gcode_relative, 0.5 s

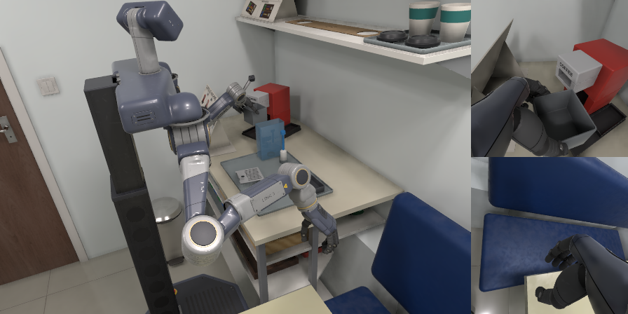R 365 -403 114, -22 11 -97, 79 -56 -25, 44, tips 15 17 124, 21 76 126, 4 77 125, -12 77 122, -27 79 109. L 520 439 217, 62 11 -78, 17 -98 -1, 83, tips 14 2 124, 21 -96 125, 4 -97 125, -13 -97 122, -28 -91 109. Base. Camera -51 -1045 827, 26 84 -48, 94 -34 -9

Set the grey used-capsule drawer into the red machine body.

T1 G91 G1 X0.0 Y0.0 Z0.0 A0.0 B0.0 C0.0 S44.6
T2 G91 G1 X3.6 Y68.5 Z-73.9 A-0.1 B0.3 C7.7 S68.4
